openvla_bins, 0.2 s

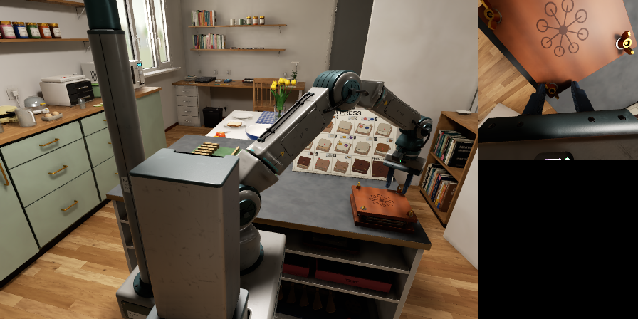R 551 96 933, -1 90 44, -71 -31 63, 43. Base. Camera 560, -1 -91 -42

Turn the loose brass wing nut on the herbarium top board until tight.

117 129 125 128 128 128 99 128 128 128
